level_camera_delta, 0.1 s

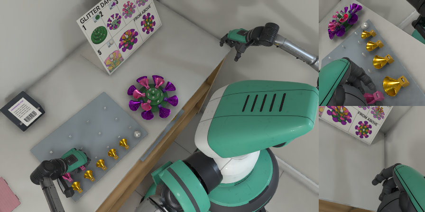R 362 905 714, 1 100 0, -59 1 81, 52, tips 15 1 125, 15 92 126, 6 43 74, -10 40 66, -22 39 59. L -220 1100 260, 0 100 0, -69 -1 -72, 12, tips 15 -28 124, 15 -66 125, 6 -43 74, -10 -40 66, -21 -39 59. Camera 1938, 7 89 44, 100 -8 0

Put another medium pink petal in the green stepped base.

R500500500t501500499i500500500m500500500r500500501l500500500 L501511501500500500500t500500500i500500500m500500500r500500500l501500500
